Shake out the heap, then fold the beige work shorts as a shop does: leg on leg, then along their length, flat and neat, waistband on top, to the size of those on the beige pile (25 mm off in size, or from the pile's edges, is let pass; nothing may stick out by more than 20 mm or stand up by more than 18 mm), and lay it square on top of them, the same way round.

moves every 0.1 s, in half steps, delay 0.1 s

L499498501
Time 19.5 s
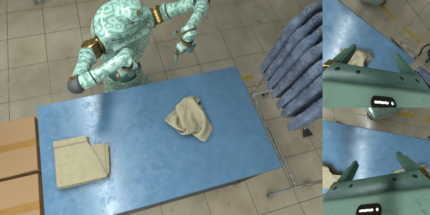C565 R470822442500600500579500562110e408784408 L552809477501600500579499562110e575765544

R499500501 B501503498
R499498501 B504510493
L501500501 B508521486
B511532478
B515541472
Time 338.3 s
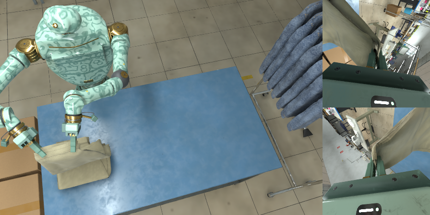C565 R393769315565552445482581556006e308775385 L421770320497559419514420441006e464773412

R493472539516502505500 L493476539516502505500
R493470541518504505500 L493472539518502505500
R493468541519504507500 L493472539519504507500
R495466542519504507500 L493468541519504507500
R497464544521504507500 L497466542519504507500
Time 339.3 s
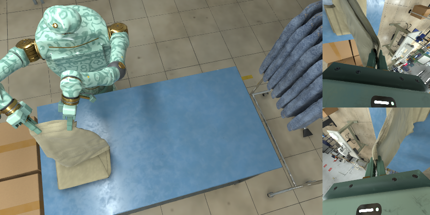C565 R390752336555575463479555580006e311756388 L418755340484581444517446418006e460757415

R492468553517504507500 L492472553518504505500
R492470553516504505500 L492474553516502505500
R492472555516502505500 L492476555516502505500
R490476555516502505500 L490478557516502505500
R490480555514502505500 L490482557514504505500
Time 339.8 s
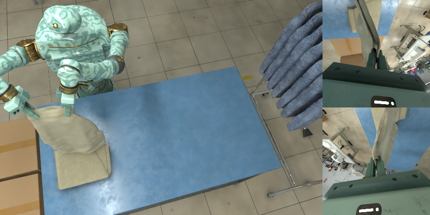C565 R388744350550583474479541589006e313747391 L416748353479588458517461410006e460749418

R488488555514502503500 L488488555512502505500
R486494555512502503500 L486492555512502503500
R484498555510502503500 L484498555512502501500
R484500555508500501500 L484500555510502501500
R486502553508500499500 L486502553508502501500
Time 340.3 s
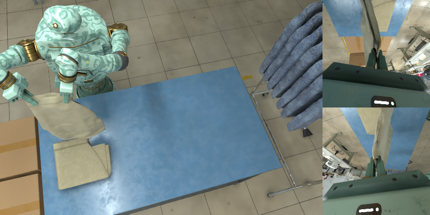C565 R385742364547587483479530593006e310744394 L412746368476592469517472405006e465745420

R487504549508502501500 L488504551508502501500
R489506545508500501500 L487506545508502501500
R489508541506500502500 L489506539506502502500
R490512535506500500500 L488510535506500502500
R490516531506500500500 L490516531
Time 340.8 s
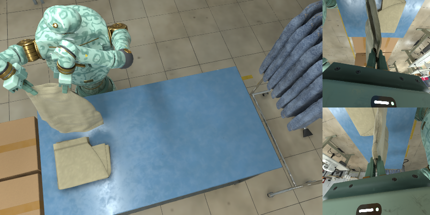C565 R381743376546588488480524595006e305745396 L409748380474593475516478404006e470743422

R492522525 L492522527504502500500e510518493
R494526523504500502500 L494526523504502500500
R495526520 L493526521
R495522516 L495522516504500500500
R497514512502500500500 L497514510
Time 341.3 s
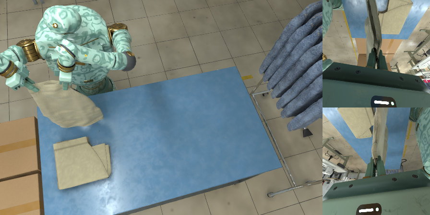C565 R379749383546589491480520596006e301750396 L407754386474594478516481403006e473747421

hold
hold
hold
hold
hold
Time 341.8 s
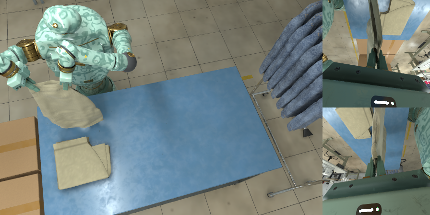C565 R379751384546589492480519596006e300751396 L406756387474594479515483403006e474748421

L500498502
hold
hold
hold
hold
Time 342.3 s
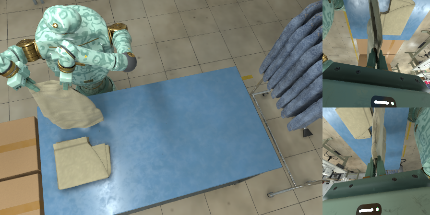C565 R379751384546589492480519596006e300751396 L406756387474594479515483403006e474748421

hold
hold
hold
hold
hold
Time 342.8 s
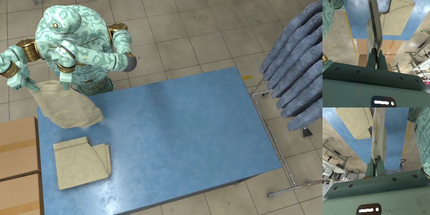C565 R379751384546589492480519596006e300751396 L406756387474594479515483403006e474748421

hold
hold
hold
hold
hold
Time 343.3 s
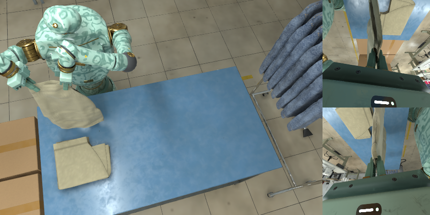C565 R379751384546589492480519596006e300751396 L406756387474594479515483403006e474748421

hold
hold
hold
hold
R502504494 L504504496
R505510488 L505508488
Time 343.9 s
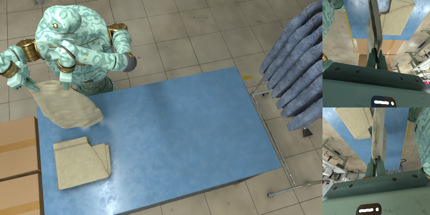C565 R379751384546589492480519596006e300751396 L406756387474594479515483403006e474748421

R507514483 L507512481
R507512481 L507512479
R506510477 L509512479
R508510473 L508512477
R508512471 L508510471498500500500
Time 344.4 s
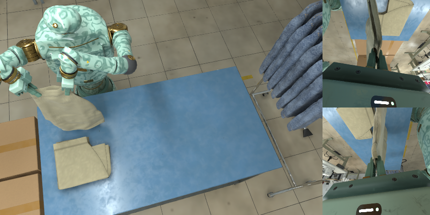C565 R381755378546589492480519596006e301753394 L408760382474594479515483403006e474751419

R508512469498500500500 L510510467
R508510467 L510510467
R510508465 L510510465498500500500
R509510463496500500500 L509510463496500500500
R509512463 L511512461496500500500e487522491
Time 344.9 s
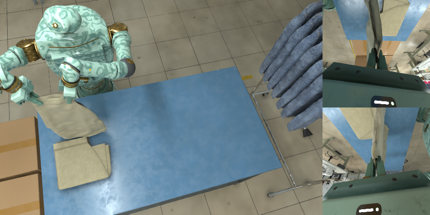C565 R383758369546589491480520596006e303754392 L411763373474594478515482403006e472755417

R511512463494502498500 L511512463494500500500e483526487
R511512463494502498500 L511512461494500498500e487524493
R509514463494502498500 L511516461494500498500e485520491
R509516461494500498500 L509516459494500498500
R509518461492500499500 L509516459492500499500
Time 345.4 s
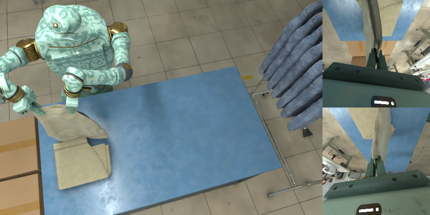C565 R386762359546588486481525595006e306756390 L414767362474593474515477404006e469761415

R507518463490502497500 L509516461490500497500
R505518464490502497500 L509516461490500497500
R505518464490500497500 L507516459490500497500
R505518462488500495500 L505514460486500495500
R503516462483500493500 L505512458481500493500
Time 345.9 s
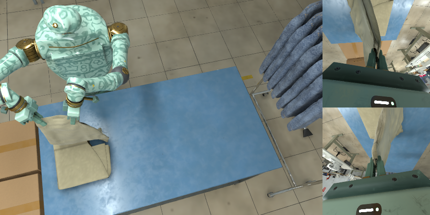C565 R388767348548585479482533593006e307760388 L416771351477591467513469406006e464766413

R501512462479502493500 L503510458479502493500
R499512462477502494500 L501508458479502493500
R499510462477502494500 L501506458479500493500
R501508464480500495500 L501504460478500496500
R499506464480500495500 L501502462478500496500
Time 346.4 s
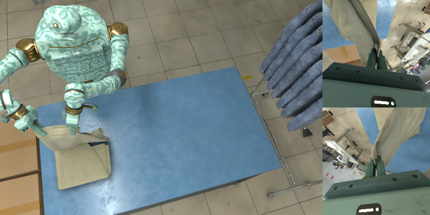C565 R388771337553577464486550585006e305766388 L416774339481585451510452413006e461771412

R499504464480500495500 L501500462478500496500
R500504468480500495500 L499498464480500495500
R500502470482500495500 L500498468482500495500
R500502472482500495500 L502498470482500495500
R500500474484500495500 L502498472482500497500
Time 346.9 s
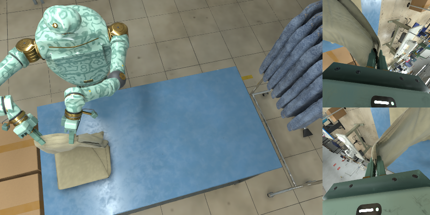C565 R388773328556567451488565575006e303771388 L416774329484576437507437422006e460774412

R498500476486500497500 L500498476484500497500
R499500480488500497500 L499496480488500497500
R499498488 L499498488492498499500
R500498498496502498500
R500498502 L502498502498500500500
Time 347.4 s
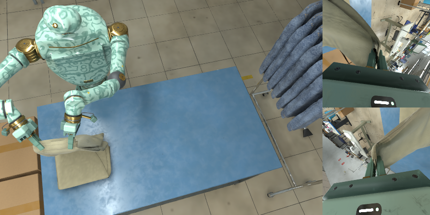C565 R388773322557561445490572569006e303774388 L416775323486569429506429429006e460776412

R500498502498500500500
hold
hold
hold
hold
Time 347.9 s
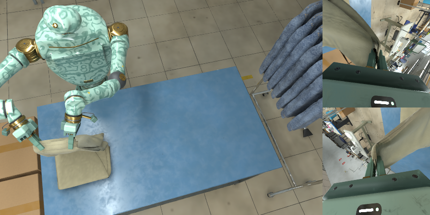C565 R388773322557560444490573568006e303775388 L417775324486569429506429429006e460776412

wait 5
R500498498498500500500 L500498498498500500500
R501498492496500500500 L499498492494500498500
R503498490492500499500 L501498488492500499500
R503498488490500499500 L503496488492500499500
R501498486490500499500 L503496488492498499500
R501498486492500499500 L503496486490498499500
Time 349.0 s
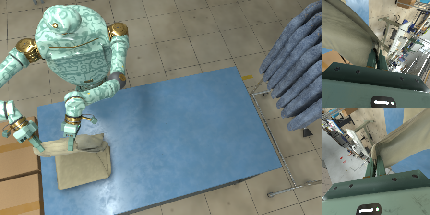C565 R389773320557558442490576565006e303775388 L417775321486567427506427432006e460777412

R501498488492500499500 L501498488490500499500
R501498492494500498500 L503498490
L502496496496500500500
R500496500498500500500
hold
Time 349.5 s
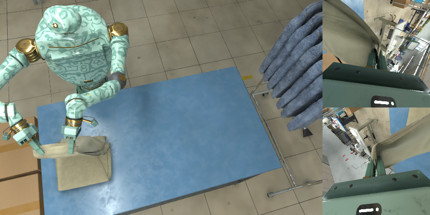C565 R389773317558554439491579561006e303777387 L417774318487562423505423437006e460777412

hold
hold
hold
hold
hold
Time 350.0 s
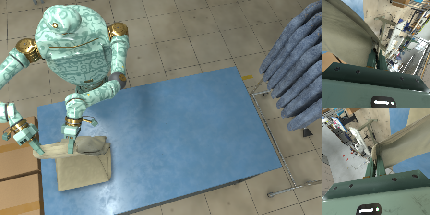C565 R389773317558554439491579560006e303777387 L417774318487562423506423437006e460777412

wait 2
R499498512504500500500 L499498512504500500500
R498498524510500501500 L500500524510500501500
R496498532514500503500 L498500532514500503500
R498498534518500503500 L499500536516500503500
R499498536520500503500 L497498538518500503500
